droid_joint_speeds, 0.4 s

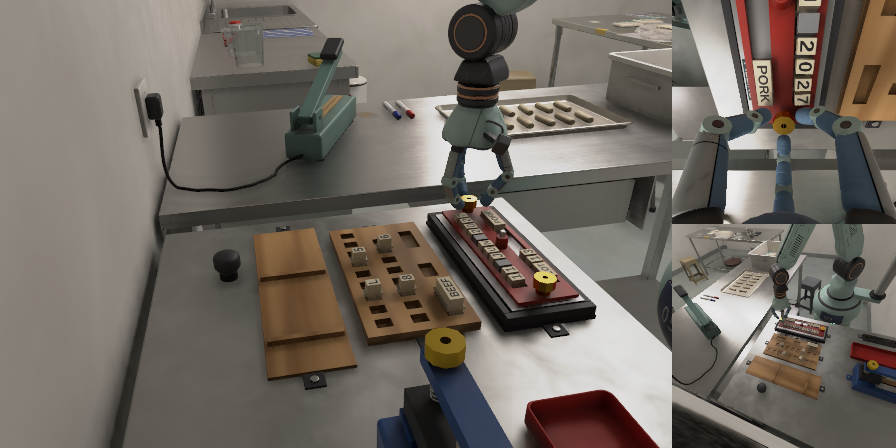R joints 38 19 124 8 33 -21, 298 -244 53, 0 1 -100, 91 -41 0, 34, tips 0 -25 146, 21 12 146, -22 12 147. Torso joints 289. Base. Camera 560 527 420, -6 -89 -46, -100 8 -3

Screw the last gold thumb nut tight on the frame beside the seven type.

[0.00, 0.00, 0.00, -0.01, 0.00, -2.24, 0.76, 0.000, 0.000, 0.000, 0.000, 0.000, 0.000, 0.000, 0.000, 0.000, 0.000, 0.000, 0.000, 0.000]
